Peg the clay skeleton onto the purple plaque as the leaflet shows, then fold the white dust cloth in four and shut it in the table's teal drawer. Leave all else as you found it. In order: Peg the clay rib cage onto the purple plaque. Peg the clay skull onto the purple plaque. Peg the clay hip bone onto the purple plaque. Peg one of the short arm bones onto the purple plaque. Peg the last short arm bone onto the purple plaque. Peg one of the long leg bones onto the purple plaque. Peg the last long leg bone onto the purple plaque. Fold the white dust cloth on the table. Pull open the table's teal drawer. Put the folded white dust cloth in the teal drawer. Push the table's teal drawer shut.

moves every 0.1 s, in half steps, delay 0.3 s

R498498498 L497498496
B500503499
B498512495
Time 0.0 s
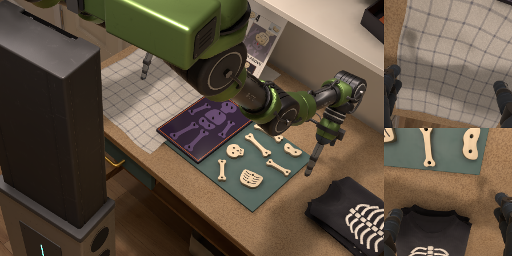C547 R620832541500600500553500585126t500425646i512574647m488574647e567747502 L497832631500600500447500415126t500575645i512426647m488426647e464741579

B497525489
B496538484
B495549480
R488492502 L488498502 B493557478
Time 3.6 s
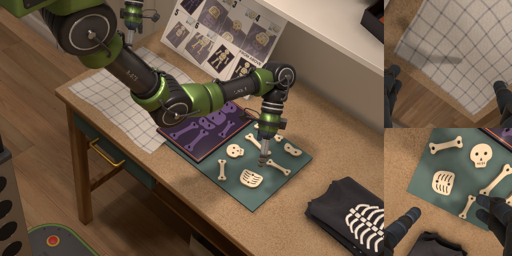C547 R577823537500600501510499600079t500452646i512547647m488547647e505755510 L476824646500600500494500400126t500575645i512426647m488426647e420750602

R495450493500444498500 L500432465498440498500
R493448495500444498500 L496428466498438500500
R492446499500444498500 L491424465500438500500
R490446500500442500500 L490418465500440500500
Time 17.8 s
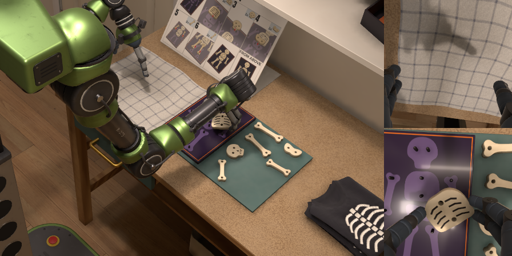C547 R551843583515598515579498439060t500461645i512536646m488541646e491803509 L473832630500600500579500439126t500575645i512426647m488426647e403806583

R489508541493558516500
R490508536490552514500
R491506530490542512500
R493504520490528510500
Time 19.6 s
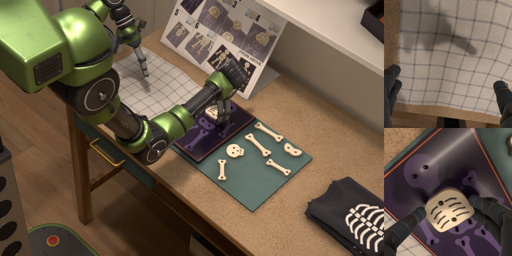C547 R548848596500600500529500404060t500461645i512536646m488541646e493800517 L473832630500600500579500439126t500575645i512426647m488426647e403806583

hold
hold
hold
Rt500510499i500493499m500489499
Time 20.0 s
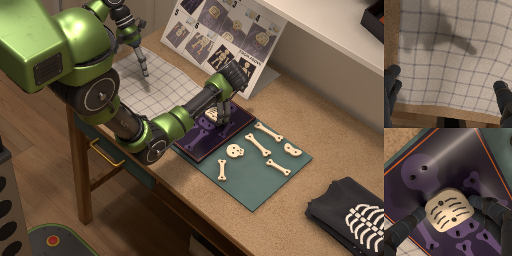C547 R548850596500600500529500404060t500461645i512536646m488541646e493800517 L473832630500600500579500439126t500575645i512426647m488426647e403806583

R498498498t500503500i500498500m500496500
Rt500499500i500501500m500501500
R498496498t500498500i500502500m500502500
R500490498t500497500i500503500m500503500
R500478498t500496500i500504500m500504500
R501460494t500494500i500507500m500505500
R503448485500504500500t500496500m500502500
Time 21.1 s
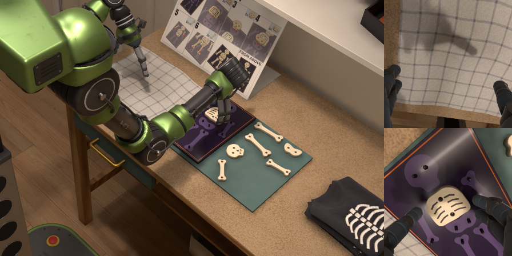C547 R548846596500600500528500404074t500454645i512544646m488546646e493800517 L473832630500600500579500439126t500575645i512426647m488426647e403806583

R546510374500534500500
R544512376500532500500
R536510396500528500500
R526508422500520500500
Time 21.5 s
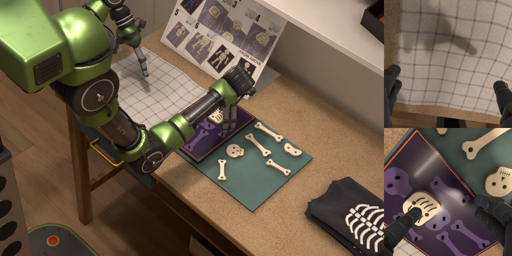C547 R553842582500600500516500401075t500454645i512545646m488546646e491803510 L473832630500600499579500439126t500575645i512426647m488426647e403806583

R514504453
R506502477498506500500
hold
hold
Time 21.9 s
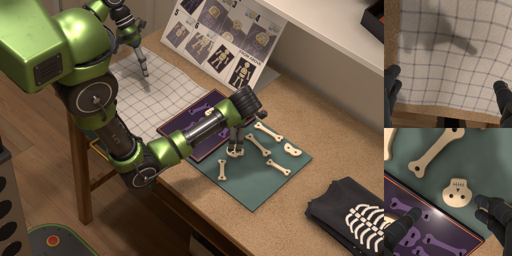C547 R560844564500600501499501400075t500454645i512545646m488546646e488806501 L473832630500600500579500439126t500575645i512426647m488426647e403806583

hold
hold
R498512500500500498500t500506500i500495500m500495500
R498526500500502498500
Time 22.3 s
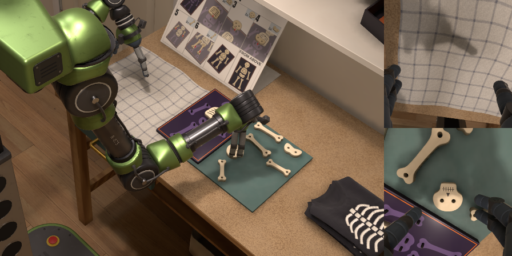C547 R561845561499600500497500400075t500454645i512545646m488546646e488806500 L473832630500600500579500439126t500575645i512426647m488426647e403806583

R496538501i500495500m500495500
R498542500t500501500i500499500m500499500
R498536500t500505500i500496500m500496500
R498530498t500502500i500498500m500497500
Rt500505500i500496500m500496500
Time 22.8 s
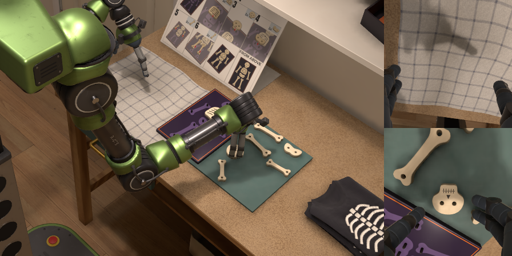C547 R561848561500600500496500400066t500459645i512541646m488542646e487807500 L473832630500600500579500439126t500575645i512426647m488426647e403806583

R498508498t500499500i500499500m500499500
hold
hold
hold
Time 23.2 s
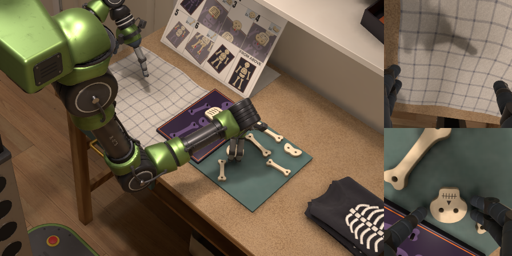C547 R561853562500600500496500400060t500462645i512538646m488539646e486807500 L473832630500600500579500439126t500575645i512426647m488426647e403806583

hold
Rt500508500i500492500m500492500
Rt500502500i500498500m500498500
Rt500506499i500495499m500495499
Rt500505500i500495500m500495500
hold
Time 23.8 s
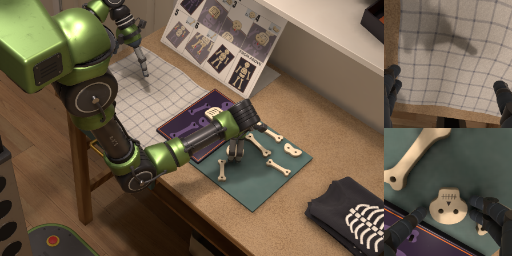C547 R561854562500600500496500400058t500462645i512537647m488537647e486807500 L473832630500600500579500439126t500575645i512426647m488426647e403806583

Rt500499501i500501501
Rt500503500i500498500m500498500
Rt500508498i500494499m500495499
Rt500514497i500490498m500491498
Rt500513497i500490498
R498492498504500497500t500513497i500488498m500489498
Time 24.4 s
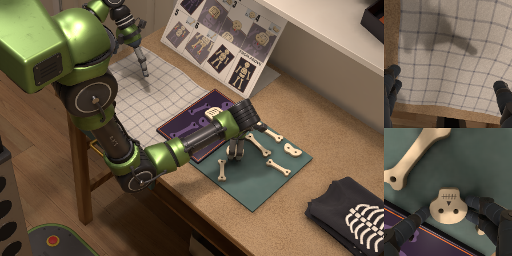C547 R561854562500600500496500400048t500467646i512532647m488532647e486807500 L473832630500600500579500439126t500575645i512426647m488426647e403806583

R498478498506500491500
R496456499510496486500
R496430501511490484500
R495424507511478482500
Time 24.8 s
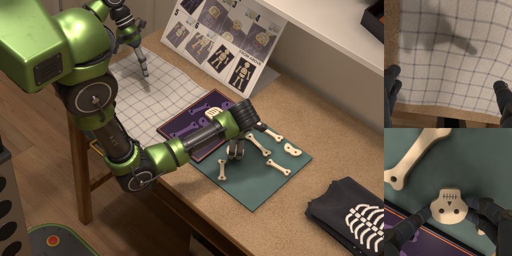C547 R561853562501600500496500400045t500469645i512531647m488531647e486807500 L474832630500600500579500439126t500575645i512426647m488426647e403806583

R496438513511464480500
R495458519509452480500
R496476521506444479500
R498484521504442477500
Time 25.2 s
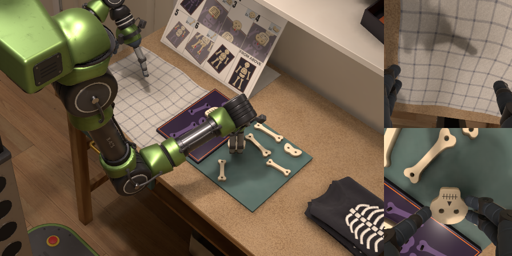C547 R561843562510599507503507400045t500469645i512531647m488531647e483808498 L473832630500600500579500439126t500575645i512426647m488426647e403806583

R496490521504442475500
R496492521504442475500
R496492521502442475500
R496492521501442473500
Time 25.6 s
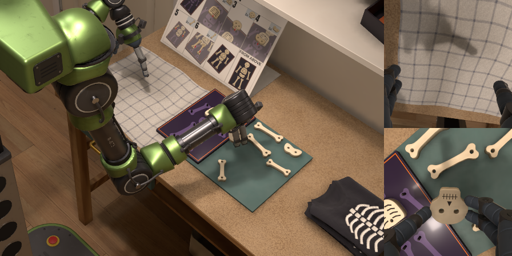C547 R561839566519597515533508406045t500469645i512531647m488531647e484808498 L474832630500600500579500439126t500575645i512426647m488426647e403806583

R496492521499444472500
R496492521497444472500
R496492521495444472500
R496494521491444475500
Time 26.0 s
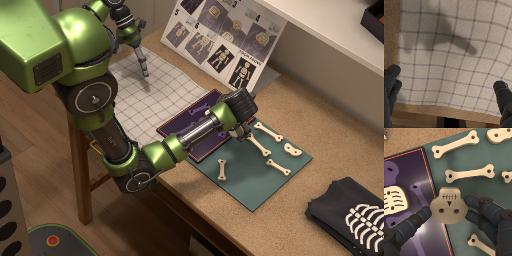C547 R560838570527594523562501422045t500469645i512531647m488531647e485808499 L473832630500600500579500439126t500575645i512426647m488426647e403806583

R496496521491446475500
R496496521489446476500
R498496521489448474500
R498494523489448472500
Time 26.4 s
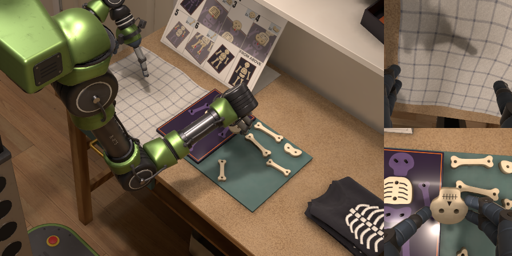C547 R560837573532590530583488445045t500469645i512531647m488531647e486807501 L473832630500600500579500439126t500575645i512426647m488426647e403806583

R496496523487448472500
R496496521487448472500
R496496521487448472500
R498494521486450470500
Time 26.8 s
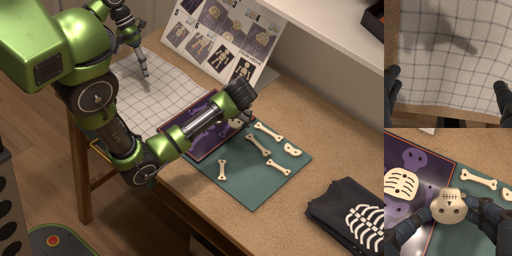C547 R560837577536586535592473472045t500469645i512531647m488531647e488806504 L473832630500600500579500439126t500575645i512426647m488426647e403806583

R498494521486450468500
R496496521484450468500
R496496521484452468500
R496496523482452471500
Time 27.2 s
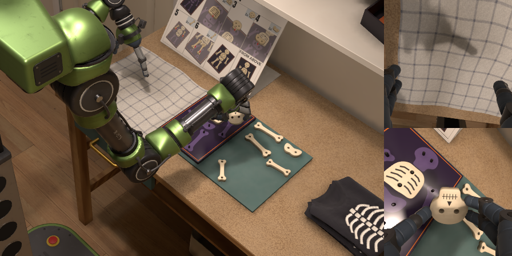C547 R560836581540583539590457501045t500469645i512531647m488531647e489805506 L473832630500600500579500439126t500575645i512426647m488426647e403806583

R496496523480452471500
R496498523480452471500
R498498521478452471500
R498500521477452474500
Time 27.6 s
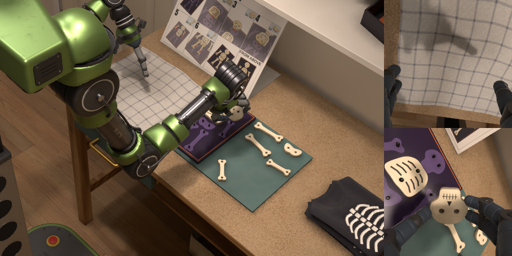C547 R560836585542579543577443529045t500469645i512531647m488531647e488805509 L473832630500600500579500439126t500575645i512426647m488426647e403806583

R498500521475452476500
R498502523472454479500
R498504523470454481500
R498504525468452483500
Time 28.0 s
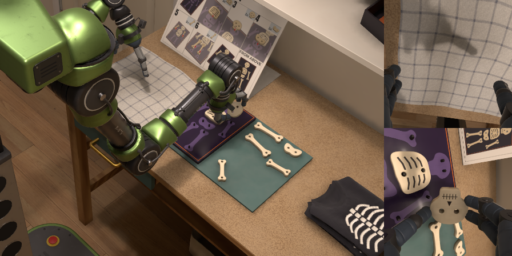C547 R559836588542578546557438554045t500469645i512531647m488531647e488804512 L473832630500600500579500439126t500575645i512426647m488426647e403806583

R498506523467450486500
R498506523463450488500
R498508523462450493500
R498512525458448502500
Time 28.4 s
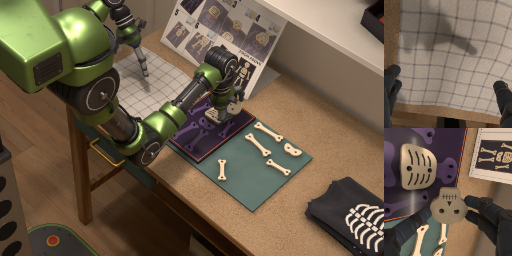C547 R559837592539581543533444576045t500469645i512531647m488531647e489802516 L473832630500600500579500439126t500575645i512426647m488426647e403806583

R501518526449446511500
R501520526448446516500
R500516524455444512500
R500510522465444507500
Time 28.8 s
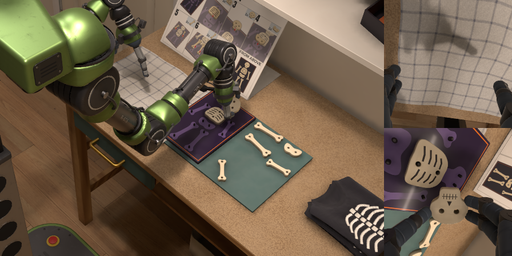C547 R559839596530589535507461592045t500469645i512531647m488531647e491798523 L473832630500600500579500439126t500575645i512426647m488426647e403806583

R498508523474442503500
R498506523478442502500
R498506523480442502500
R498508523480442504500
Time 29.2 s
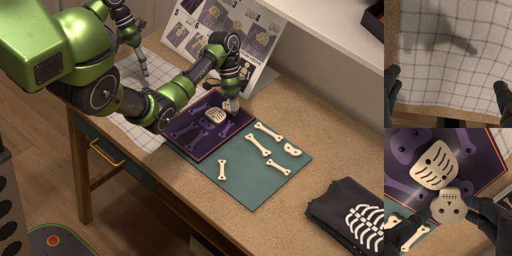C547 R559842600516597519479485597045t500469645i512531647m488531647e496789535 L474832630500600500579500439126t500575645i512426647m488426647e403806583

R500508522480442504500
R500508522481440506500
R500506522483440505500
R497506519485446507500
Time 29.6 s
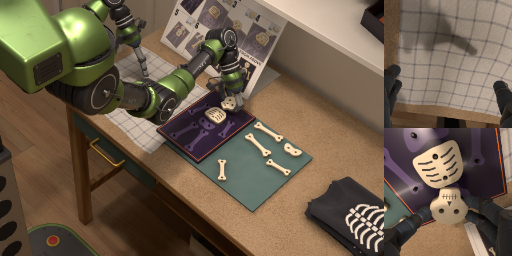C547 R559844604509599511449495586045t500469645i512531647m488531647e497785539 L473832630500600500579500439126t500575645i512426647m488426647e403806583

R499506516485458509500
R498504511489472508500
hold
R498500500
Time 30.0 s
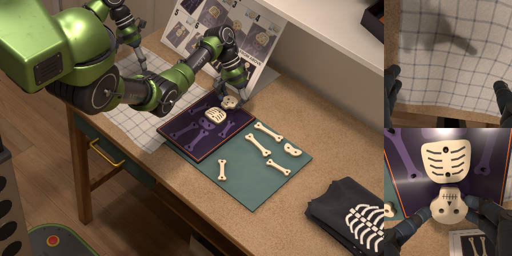C547 R559845607503600503424500565045t500469645i512531647m488531647e498782543 L473832630500600500579500439126t500575645i512426647m488426647e403806583

R500498498500498500500
hold
hold
hold
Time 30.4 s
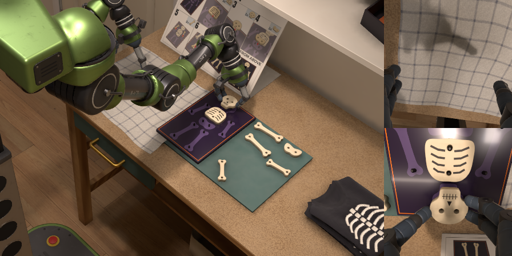C547 R559846609500600500419500558045t500469645i512531647m488531647e499778546 L473832630500600499579500439126t500575645i512426647m488426647e403806583

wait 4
R499500496
R499504494500498500500
R499508494
R499512494
R499512496
R499514496
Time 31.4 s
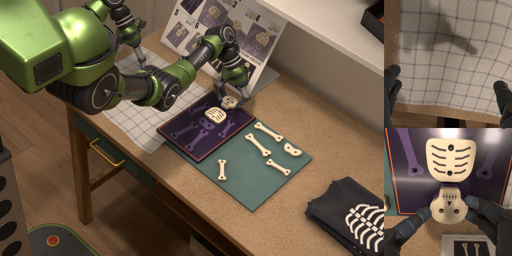C547 R559847608500600499418500558045t500469645i512531647m488531647e499779546 L473832630500600499579500439126t500575645i512426647m488426647e403806583

R500512498
R500514498502500500500
R500510498
hold
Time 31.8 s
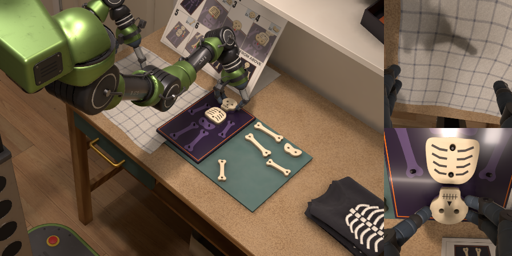C547 R559849608500600499418500557045t500469645i512531647m488531647e499779546 L473832630500600499579500439126t500575645i512426647m488426647e403806583

R497502496
hold
hold
hold
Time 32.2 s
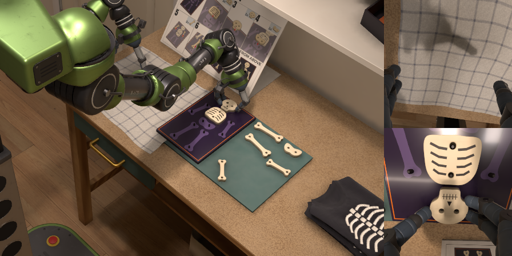C547 R559851608500600500418500557045t500469645i512531647m488531647e499778546 L473832630500600500579500439126t500575645i512426647m488426647e403806583

R499500496t500506499i500494499m500495499
R499498496t500501500i500499500m500499500
Rt500498500i500502500m500502500
R500496498t500497500i500503500m500503500
R498488498t500496500i500504500m500504500
R498476498t500494500i500507500m500506500
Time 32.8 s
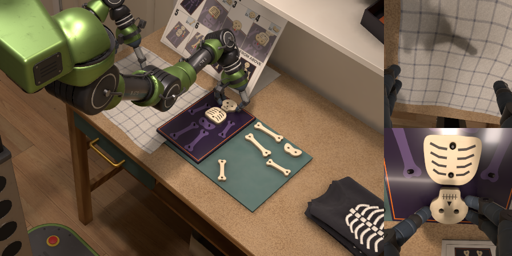C547 R559850608500600500418500558046t500468645i512531647m488531647e499778546 L473832630500600499579500439126t500575645i512426647m488426647e403806583

R503458493500498500500
R512444486i500503500
R540452462500492500500i500501500
R570468436500486500500
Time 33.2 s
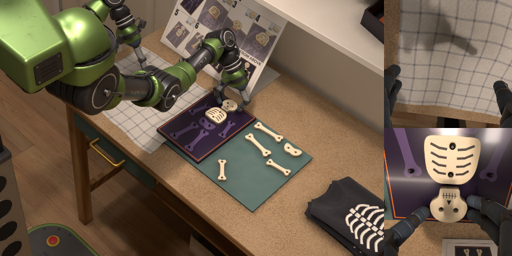C547 R559849608500600500418500557055t500464645i512535647m488535647e499779545 L473832630500600499579500439126t500575645i512426647m488426647e403806583

R594488415500480500500
R607500405500478500500
R610506402500478500500
R610506402500478498500
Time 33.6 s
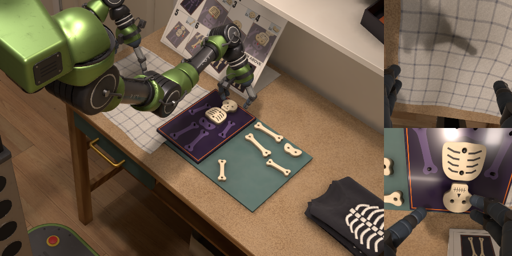C547 R564842604500600500416500555061t500461645i512539647m488538647e500782542 L473832630500600499579500439126t500575645i512426647m488426647e403806583

R610506400500478498500
R610506402500478498500
R610506402500478498500
R605506407500478498500
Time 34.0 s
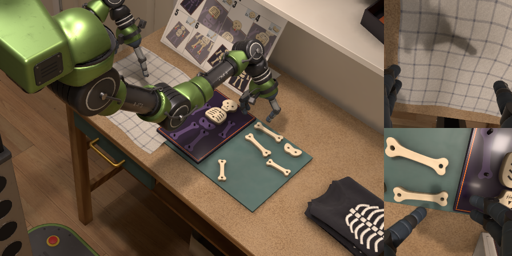C547 R582843589499600500410499544061t500461645i512539647m488539647e507784533 L473832630500600499579500439126t500575645i512426647m488426647e403806583

R587506421500482500500
R566504439500486500500
R538500463
R517498481500496498500
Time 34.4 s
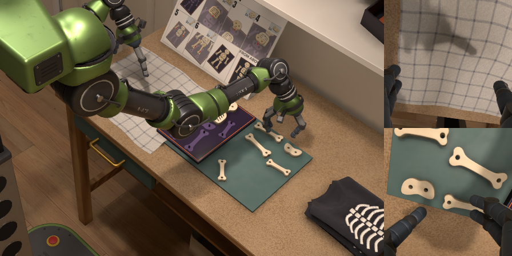C547 R600844574500600500405500532061t500461645i512539647m488539647e515783526 L473832630500600500579500439126t500575645i512426647m488426647e403806583

hold
hold
hold
hold
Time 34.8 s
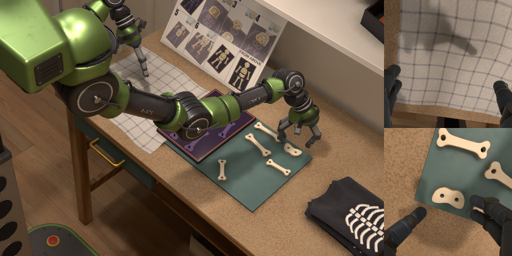C547 R609845566499600500404499526061t500461645i512539647m488539647e520780523 L474832630500600500579500439126t500575645i512426647m488426647e403806583

hold
R496498501
hold
hold
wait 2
